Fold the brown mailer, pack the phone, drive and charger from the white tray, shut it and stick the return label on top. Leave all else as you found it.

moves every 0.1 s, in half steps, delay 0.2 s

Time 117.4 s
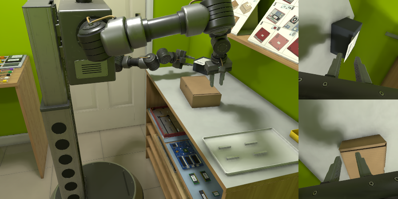C529 R584625511511598519402514485035e555533445 L573634614588529538522405521030e453635609

L554510525
L536502516
L517496507498500501497
R498498501
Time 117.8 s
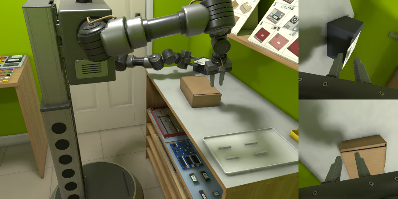C529 R584625511511598519402514485032e555533445 L583636618588529538522405521027e459632608

L498498501500500500497
hold
L500502500500500500497
hold
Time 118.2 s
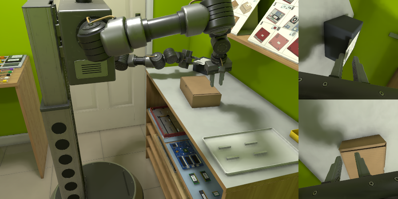C529 R584625511511598519402514485032e555533445 L583636619588529538522405522021e460632608

L499500498500500500497
hold
L500500500500500500497
hold
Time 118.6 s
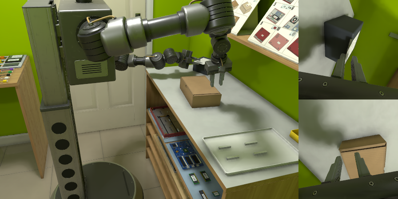C529 R584625511511598519402514485032e555533445 L583636619588529538522405522015e460632608

L500500500500500500497
hold
L500498500500500500497
hold
